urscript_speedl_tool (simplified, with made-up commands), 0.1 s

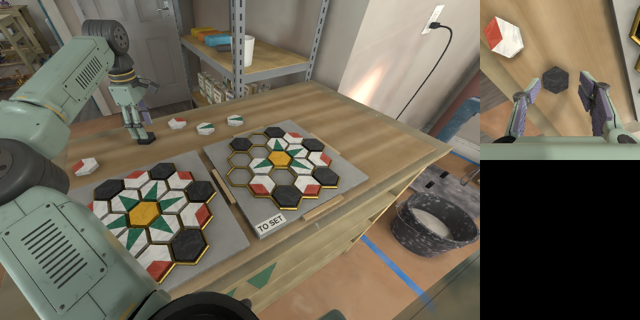R -308 347 521, 0 100 0, 0 0 -100, 68. Base. Head -26 43. Camera 418, 0 69 73, 100 0 0

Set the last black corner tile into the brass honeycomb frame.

speedl(in_tool([-0.032, -0.019, 0.008, 0.00, 0.00, 0.00]), a=5)
rq_move(111)
set_base([0.000, 0.000, 0.00])
set_head([0.00, 0.00])
